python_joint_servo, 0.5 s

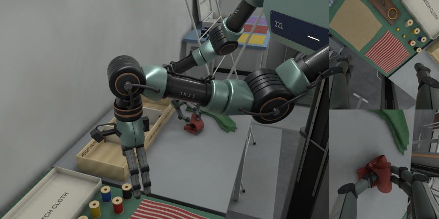R joints -1 36 50 55 -99 -166, 202 -450 48, -50 46 -74, -54 50 68, 24, tips 0 -21 145, 12 20 146, -12 20 146. L joints 45 -17 64 -13 -109 98, 613 96 312, 0 0 -100, 0 -100 0, 126, tips 0 75 145, 12 -74 147, -12 -74 147. Torso joints 940. Base. Camera 733 662 800, -29 -82 -50, -94 34 -1
right.servo_j([-0.018, 0.624, 0.878, 0.957, -1.725, -2.889])
right.gripper.move(0.024)
right.move_thumb(0.000, -0.021, 0.145)
right.move_index(0.012, 0.020, 0.146)
right.move_middle(-0.012, 0.020, 0.146)
left.servo_j([0.777, -0.292, 1.116, -0.220, -1.907, 1.706])
left.gripper.move(0.126)
left.move_thumb(0.000, 0.075, 0.145)
left.move_index(0.012, -0.074, 0.147)
left.move_middle(-0.012, -0.074, 0.147)
torso.move(0.940)
base.move(0.000, 0.000, 0.000)

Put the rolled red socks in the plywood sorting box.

right.servo_j([-0.081, 0.651, 0.988, 0.982, -1.663, -2.834])
right.gripper.move(0.036)
right.move_thumb(0.000, -0.028, 0.145)
right.move_index(0.012, 0.026, 0.147)
right.move_middle(-0.012, 0.026, 0.146)
